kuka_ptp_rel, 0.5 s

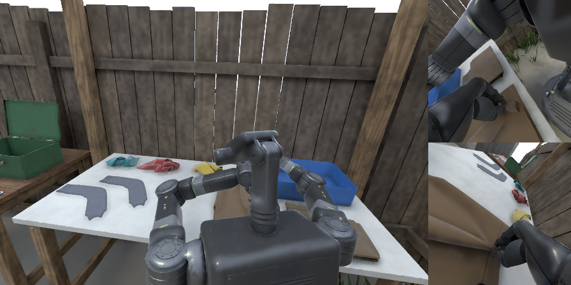R joints 98 31 -70 51 106 -73 -50, 692 -189 50, 3 7 -100, 41 91 7, 2, tips 16 33 125, 22 50 125, 2 50 126, -13 48 122, -27 49 109. L joints 96 2 -69 113 91 -78 2, 286 -138 86, 2 7 -100, 31 95 7, 0, tips 14 -40 125, 22 -52 126, 2 -49 125, -13 -47 121, -27 -49 109. Torso joints 144. Base. Camera -257 204 641, 91 -21 -35, -21 -98 4

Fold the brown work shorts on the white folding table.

R: PTP_REL {A1 -2.51, A2 1.24, A3 1.26, A4 0.43, A5 1.00, A6 0.71, A7 -3.37}
R: GRIP(0.3)
L: PTP_REL {A1 -2.54, A2 -3.37, A3 -6.72, A4 -2.17, A5 -4.69, A6 3.55, A7 -1.08}
